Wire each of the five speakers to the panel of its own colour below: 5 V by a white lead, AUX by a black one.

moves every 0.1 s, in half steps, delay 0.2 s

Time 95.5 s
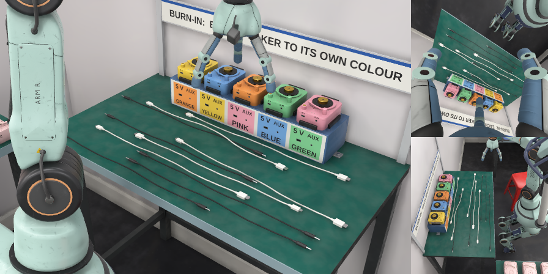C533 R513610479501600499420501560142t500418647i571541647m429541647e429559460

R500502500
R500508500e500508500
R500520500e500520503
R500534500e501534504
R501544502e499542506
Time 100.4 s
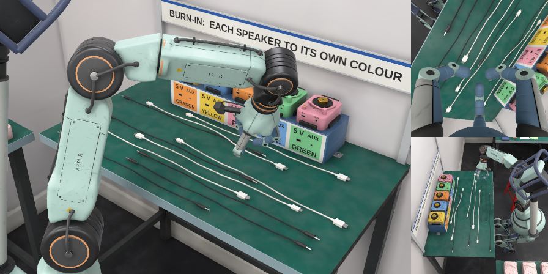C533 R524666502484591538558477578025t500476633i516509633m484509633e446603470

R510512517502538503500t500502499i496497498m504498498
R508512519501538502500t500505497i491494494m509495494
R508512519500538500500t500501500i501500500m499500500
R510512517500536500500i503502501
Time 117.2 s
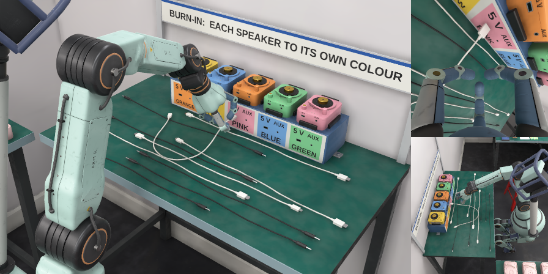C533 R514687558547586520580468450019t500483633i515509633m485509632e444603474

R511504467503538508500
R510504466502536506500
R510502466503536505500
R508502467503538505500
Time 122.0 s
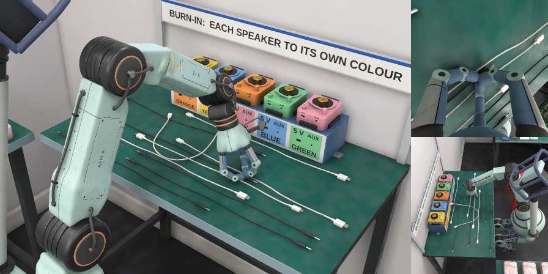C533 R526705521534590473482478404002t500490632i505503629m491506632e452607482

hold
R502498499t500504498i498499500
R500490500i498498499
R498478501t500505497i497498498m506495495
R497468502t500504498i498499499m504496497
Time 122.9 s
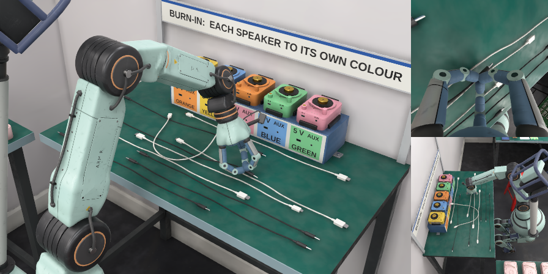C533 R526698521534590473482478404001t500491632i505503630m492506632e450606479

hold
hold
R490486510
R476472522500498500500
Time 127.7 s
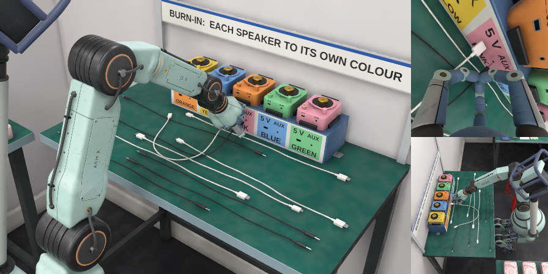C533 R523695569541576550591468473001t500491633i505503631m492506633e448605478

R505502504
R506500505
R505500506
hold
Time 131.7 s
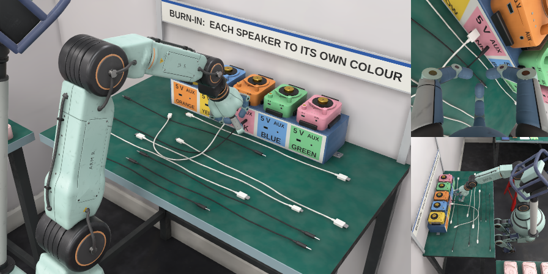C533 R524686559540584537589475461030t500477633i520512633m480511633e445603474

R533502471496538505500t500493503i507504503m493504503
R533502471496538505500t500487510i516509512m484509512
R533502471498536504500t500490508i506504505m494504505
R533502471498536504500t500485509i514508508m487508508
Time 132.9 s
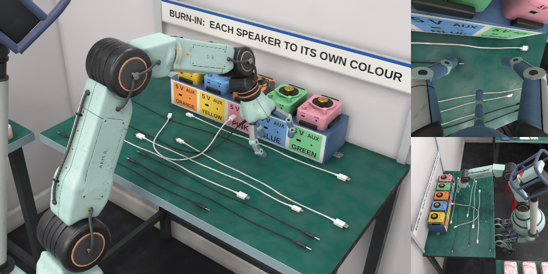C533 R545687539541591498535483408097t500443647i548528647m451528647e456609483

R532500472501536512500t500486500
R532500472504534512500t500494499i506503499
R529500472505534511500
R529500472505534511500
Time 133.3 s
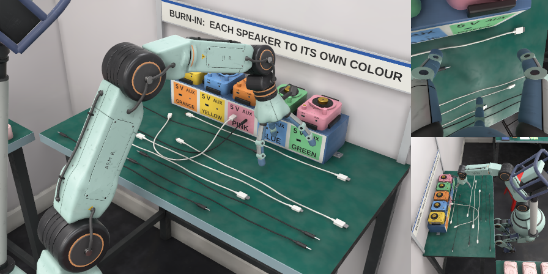C533 R552688532531594490511486401142t500420647i571541647m429541647e464613486

R529498472505534511500
R530498473505534511500
R529498472507532513500
R527500473507532513500
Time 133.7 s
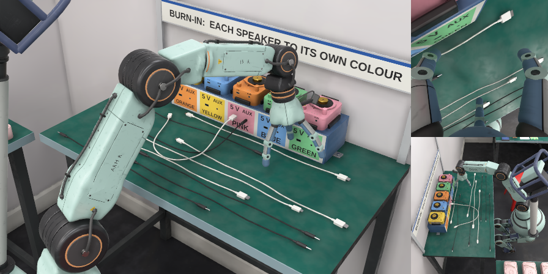C533 R558687526520597488485491402142t500418646i571541647m429541647e471618487

R529500472507534513500
R529500475507534513500
R529498472507532513500
R529498472507532513500
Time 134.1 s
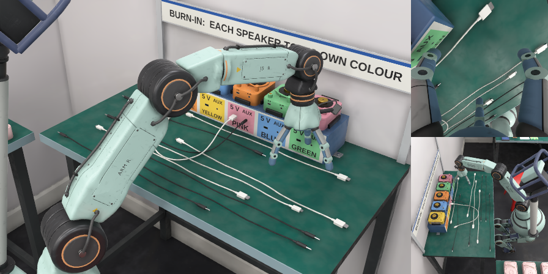C533 R564687520508599490462494408142t500418646i571541647m429541647e481623487

R529504475507532513500
R527524486504524509500
R523544501502514506500
R514548509
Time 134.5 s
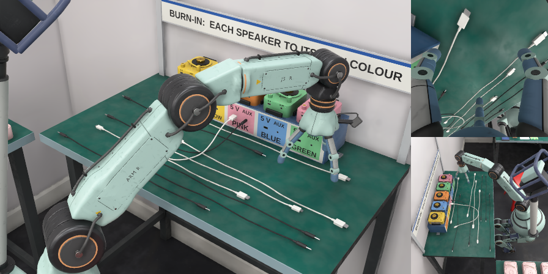C533 R569689515497600494443494418142t500418646i571541647m429541647e490631486

R510540510
R503522505500500500500
R501508502
hold
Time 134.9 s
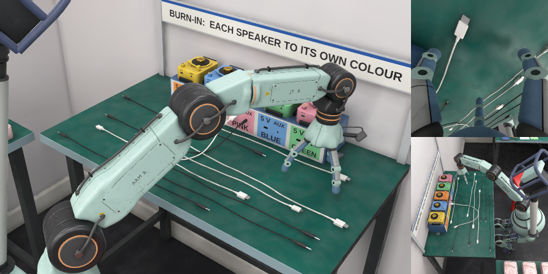C533 R572697516495600494441493420142t500418646i571541647m429541647e494636487

hold
R500508500
R500516500
R501518502
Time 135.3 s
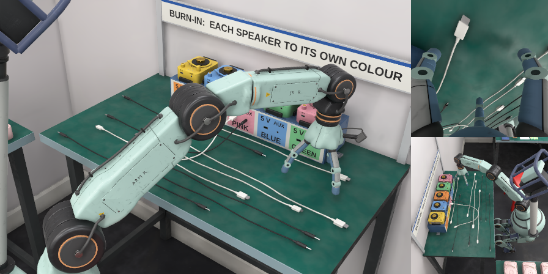C533 R572698516496600494441493420142t500418646i571541647m429541647e494636487

R501518502502500499500
R498512501
hold
hold
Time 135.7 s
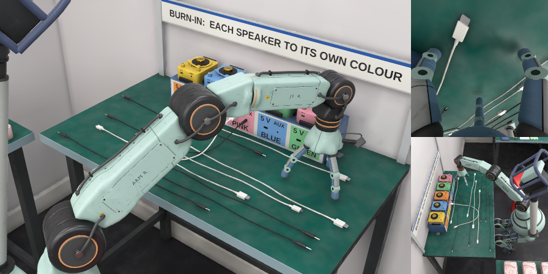C533 R572702516496600495441494420142t500418646i571541647m429541647e493635487

hold
R502502499
R502504499
R500504500
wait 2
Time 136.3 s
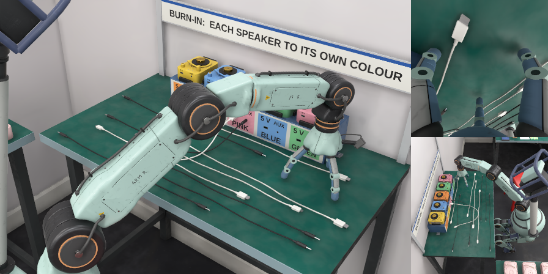C533 R572702516496600495441494420142t500418646i571541647m429541647e493635487

Rt500501501
hold
R495500494
R488500484
R483500476
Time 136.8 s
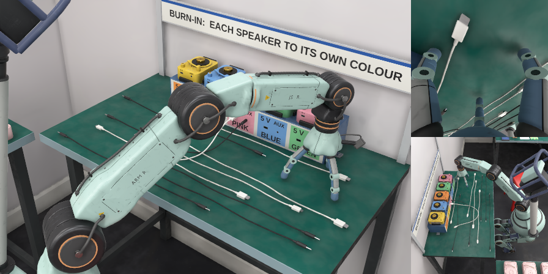C533 R571702516496600495440494420142t500417646i571541647m429541647e493634487

R480500472
R479500471
R477500472
R479500474
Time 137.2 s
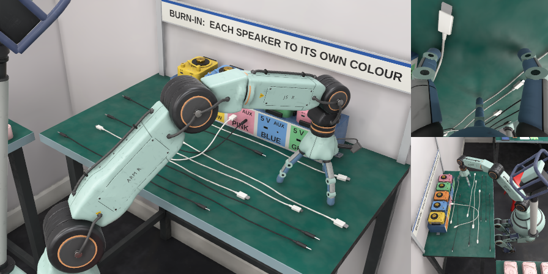C533 R567702510496600495441494420142t500417647i571541647m429541647e488628484

R479500471
R479500471t500502501
R479500471
R479500471t500502500
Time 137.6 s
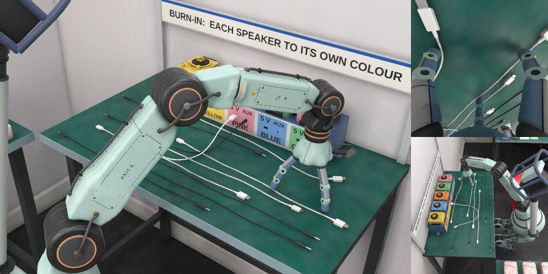C533 R563702504496600495441494420142t500418647i571541647m429541647e483623481

R480498472
R485488479
R489478488
R497468495t500499500
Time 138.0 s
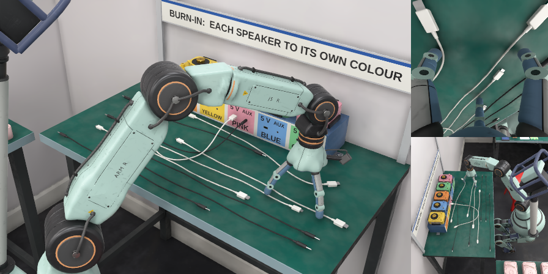C533 R558701498496600495441494420142t500420647i571541647m429541647e479619479

R501464502
R501476502
Rt500499500
hold
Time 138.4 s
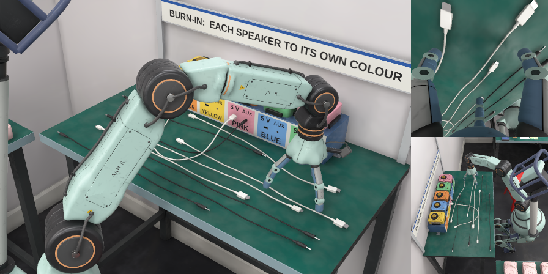C533 R558695498496600495441494420142t500419647i571541647m429541647e477618479

hold
R500482500t500512500i489494500m510494500
R501464502499500498500
R507464507495490494500t500511500i490494500m509495500
R515474514490480490500t500507499i491495499m508495499
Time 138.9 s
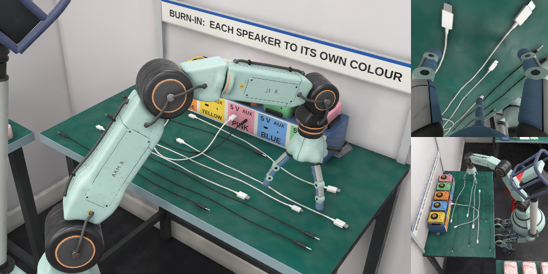C533 R558692498496600495441494420135t500424647i565538647m434538648e477617478

R518488519488474487500t500506500i490494500m509495500
R520500520487472485500t500505500i490494500m509495500
R520504520487470482500t500506500i489494500m510494500
R520504520487470482500t500507500i490494500m509495500
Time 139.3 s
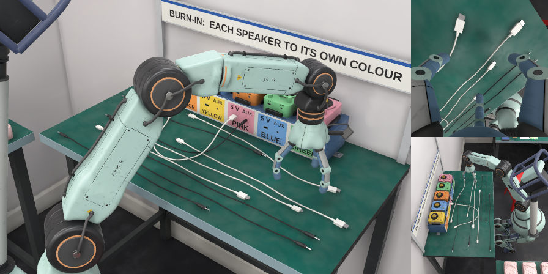C533 R561687501506599488453492412111t500435647i553531647m445532647e476617481

R520504520487472482500t500508500i490494500m509495500
R520506520487472485500t500508500i490494496m510494499
R518506519487470485500t500508500i490494493m510494496
R518504519487470482500t500509500i489494488m510494492
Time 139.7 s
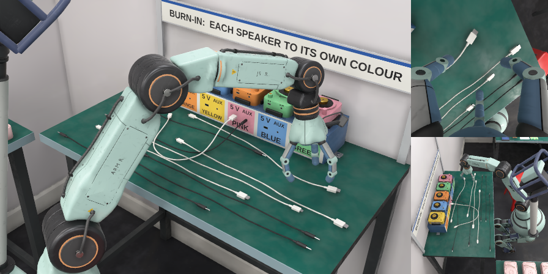C533 R566688505522596481472487405088t500443647i542524647m456526647e473617483

R520504518487470482500t500509500i489494489m512493487
R520508518488472484500t500511495i490494493m510494490
R517528517490476485500t500512491i491494497m510494493
R513546515491480487500t500512488i490494499m509495497
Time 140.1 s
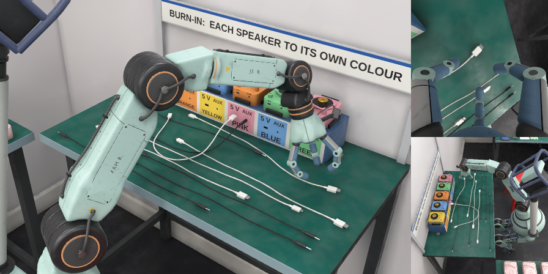C533 R571689509537590478492479403059t500453647i528516634m470517637e471616485

R507550507494488492500t500512490i495497499m510494499
R503542500t500510494i495498500m505497500
R500522500t500507497i496498500m504497500
Rt500505499m503498500
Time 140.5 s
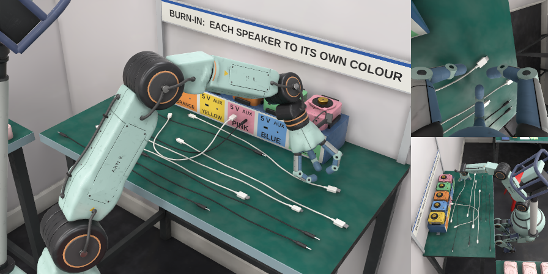C533 R574698512547586478502474404034t500469634i519510633m481511633e472617486

Rt500505500i498499500
Rt500505500
Rt500506500
Rt500505500
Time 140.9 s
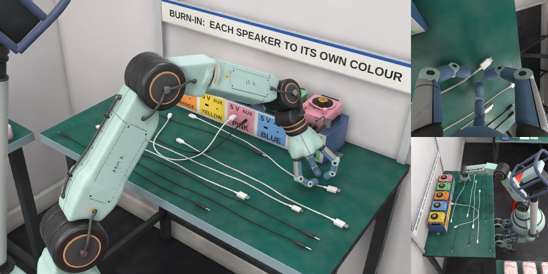C533 R574700512547586478502474403024t500476633i515509633m484509633e472617486

Rt500503498i495497497m505497497
Rt500502500i500499500m501500500
Ri501500500m500501500
hold
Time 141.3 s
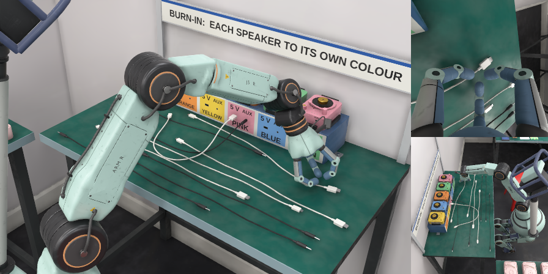C533 R574700512547586478502474403017t500482632i513508632m486508632e472617486

hold
R514506495
R526512491
R526518491
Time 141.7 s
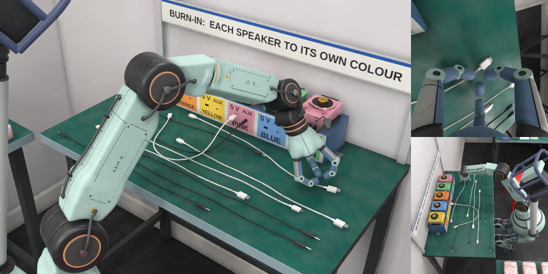C533 R574700512547586478502474403019t500482633i515508632m485509632e473618487

R518522494
R509522496500500500500
R503518498
hold
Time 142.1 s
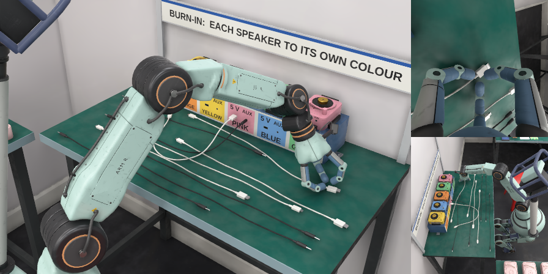C533 R579704510547586478502474403019t500482633i515508632m485509632e477621487

hold
Rt500504500i496498500m503497500
R502504499
Ri496498500m503497500
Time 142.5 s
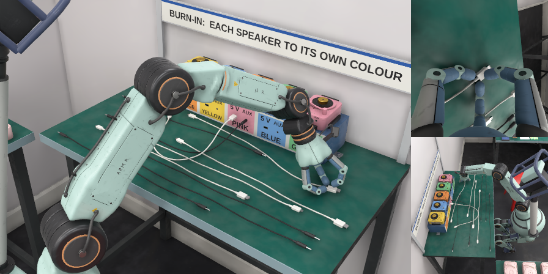C533 R579705510547586478502475403018t500484632i515508632m486509632e477621487

Rt500504501i496498500m504497500
Rt500499500i498499499m501499499
R500504500t500502498i496498497m504497497
Rt500505497i493496495m506496495
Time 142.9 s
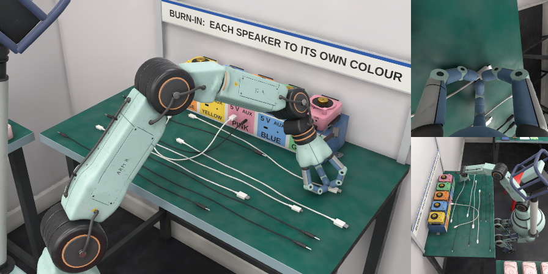C533 R579705510547586478502474403008t500488632i510506632m490506632e477621487

Rm506496496
hold
Rm505497497
R499496498t500504498i497498499
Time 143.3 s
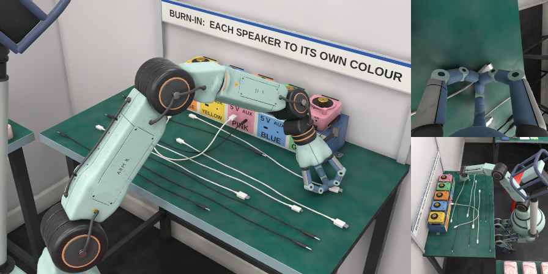C533 R579705510547586478502474403001t500490631i506503629m492505631e477621487

R499488498m505496497
R498476501t500503498i498499499m505497497
R497468502t500503499i499499500m504497498
R495464503
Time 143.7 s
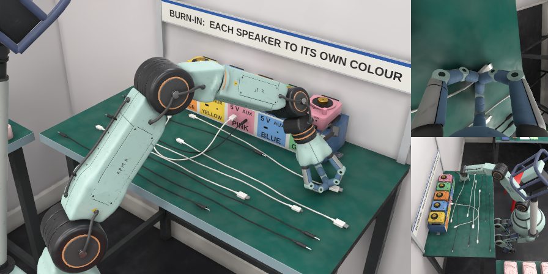C533 R579703510547586478502474403001t500490631i506503630m492505631e476620487

R495468503
R497480502t500502499m503498498
Ri499500500
Rt500502499i499499500m504497498
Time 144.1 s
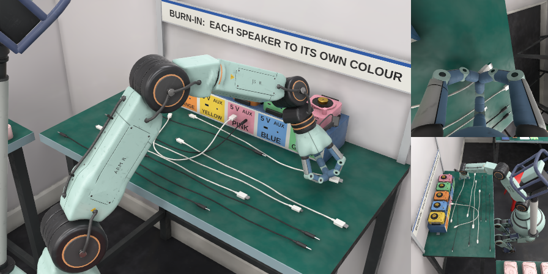C533 R578696511547586478502474403001t500491632i506503630m492505632e474619486

Rt500503498i498499499m504497497
Rm505497497
Ri497499499
hold
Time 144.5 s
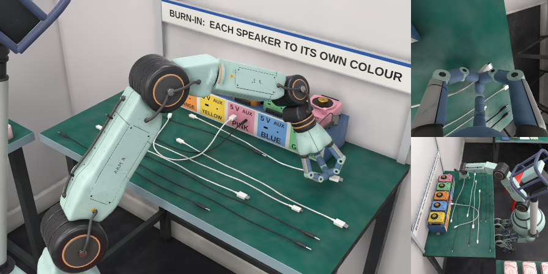C533 R578696510547586478502474403001t500491632i506503630m492505632e474619486

hold
hold
R487488507
R471474514
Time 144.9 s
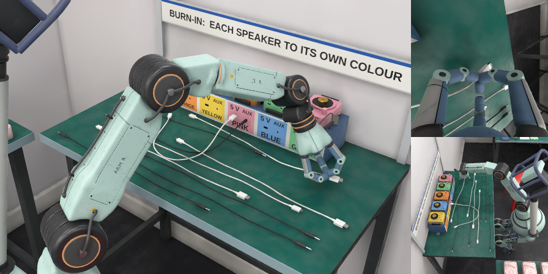C533 R578696510547586478502474403001t500491632i506503631m492505632e474619486

R455460523501492502500
R447456529500482503500
R457468526501472504500
R475488520501468504500t500504498i497498498m505496496
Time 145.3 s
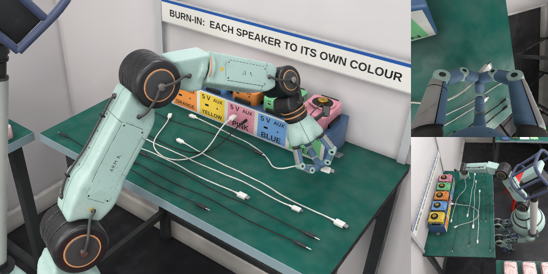C533 R569689515547586481508474404001t500491632i506503631m492505632e467614484

R487498517501464504500t500505497i496498497m506496495
R489500515501464504500t500504498i497498498m505496496
R489502515501464504500t500505497i496498497m506496495
R488502514501464504500t500504498i497498499m505496497
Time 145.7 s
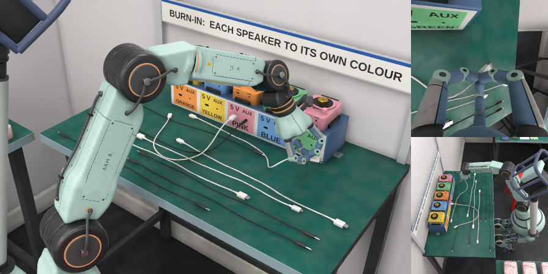C533 R565687519548587493533475409001t500491632i505503631m492505632e462610482

R489500513502464503500i497498498m506496496
R489502513501464502500
R488502514500464500500
R486500515502464499500
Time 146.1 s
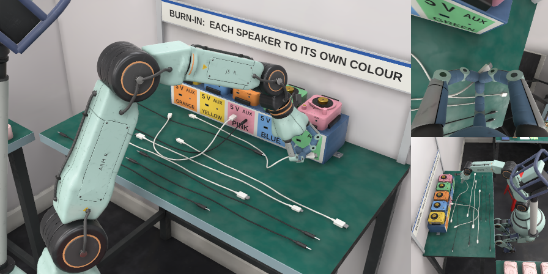C533 R563688523546588506557476422000t500491633i505503631m492505633e460609480

R485498513500462497500
R487500512499462496500
R485500513501464494500
R484498512503464493500
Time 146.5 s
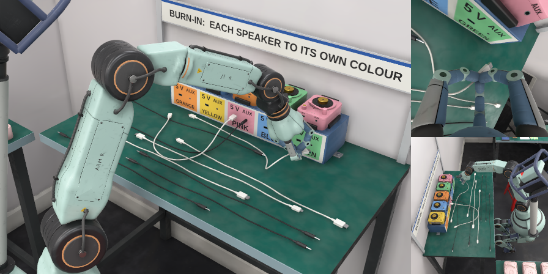C533 R560688526544588519576474440000t500491633i505503631m492505633e457607478

R484498512501464492500
R484498512501464492500
R484498512503464490500
R484498512502464489500
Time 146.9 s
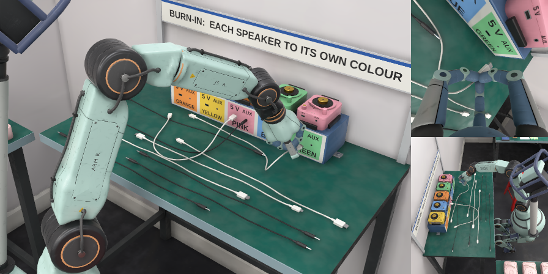C533 R556687529543585531588470462000t500491633i505503631m492505633e454606476

R486502515502466489500
R491508519503468490500
R504528522506480491500
R515540528509490491500
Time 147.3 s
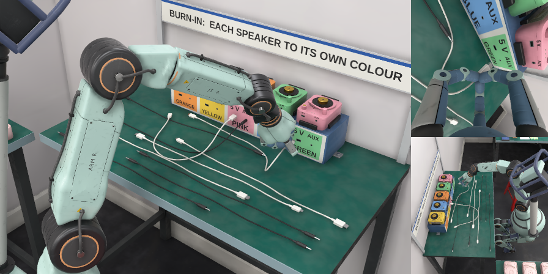C533 R553688533540581543592463485000t500491633i505503631m492505633e453605475

R521534529508496494500
R519520523505498497500
R509508513
R503502505502500499500
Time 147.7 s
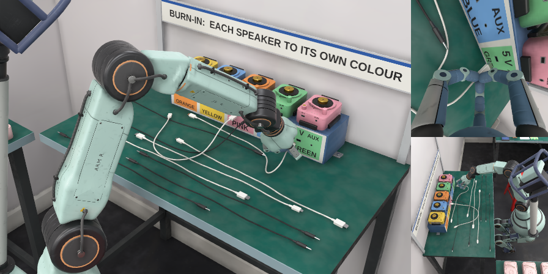C533 R557695539541577549591460487000t500491633i505503631m492505633e459608478

hold
hold
R502500503496502498500
R506498505492502496500
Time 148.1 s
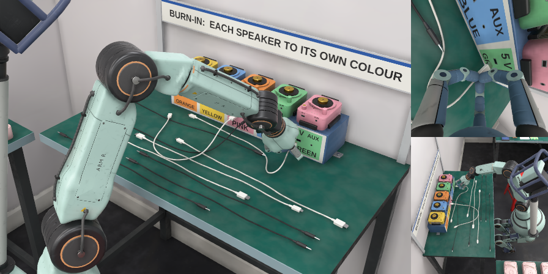C533 R557695540541576550590459487000t500491633i505503631m492505633e459608478

R509498509
R507500507
R506500508
R505498506
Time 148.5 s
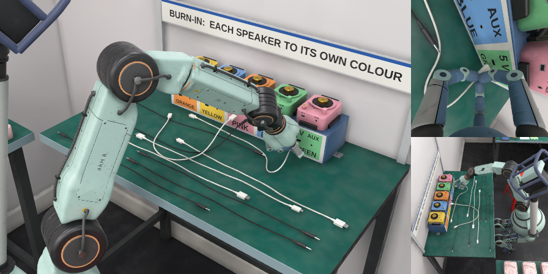C533 R559695541543577547590457488000t500491633i505503631m492505633e460609479

R503500505
R502500503500502500500
R502500503500506500500
R501500504500508500500
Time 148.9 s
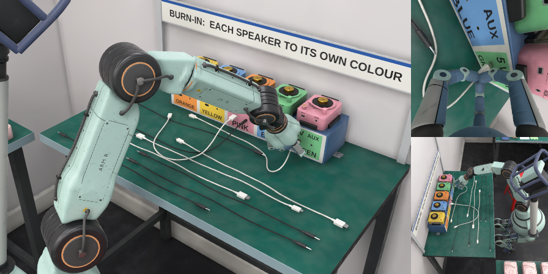C533 R560695542543577546590457487000t500491633i505503631m492505633e461609479

R499500506500510500500
R499500506500512500500t500505497i496498497m507495495
R499500506500510500500t500506496i495497496
R499500506500506500500m508495494
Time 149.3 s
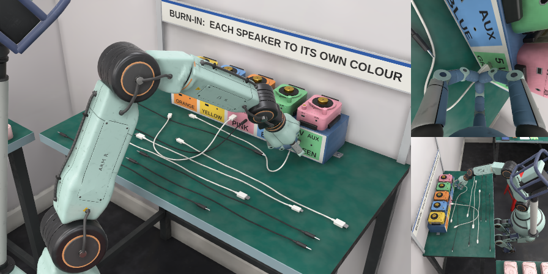C533 R560694543547577543588457481000t500491633i505503631m492505633e460609480

hold
hold
hold
Rt500509494i491495493m512493490
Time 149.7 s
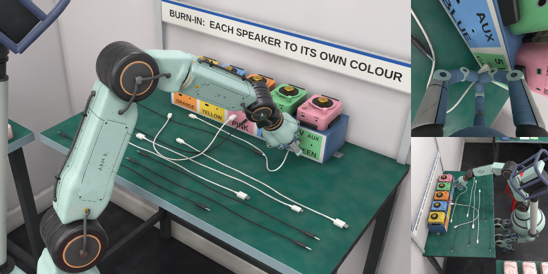C533 R559694543548577542588457478000t500491633i505503631m492505633e460609480

R502502503t500513490i486492487m517490484
R505502506
R508500511
R509500513i486492487
R510500515
R513502515
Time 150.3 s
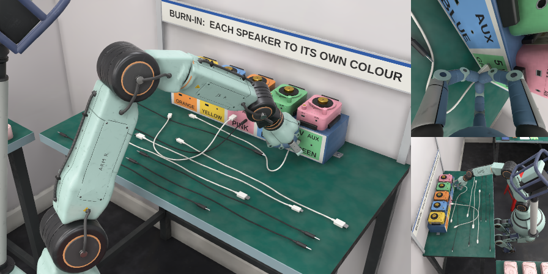C533 R560694544548577542588457478000t500491632i505503630m492505633e460609481

R513500515
hold
hold
R506502508t500512492i487493490m516491487
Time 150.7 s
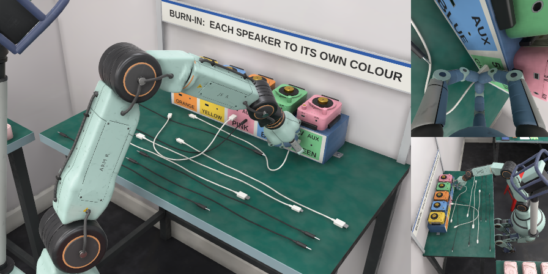C533 R561694544548577542588458479000t500491632i505503630m492504632e461610481

R501500502t500510494i490495493m513493490
R498500497t500508495i492496495m511494492
R497502495t500507496i494496496m510495493
R497502495t500505497i496497497m507495495
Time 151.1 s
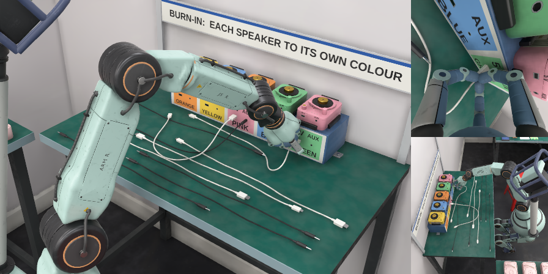C533 R560694544548577542588457478000t500491632i505503631m492505633e460609481

hold
R498500497
Ri496497497m506495495
Ri496498497m506496495
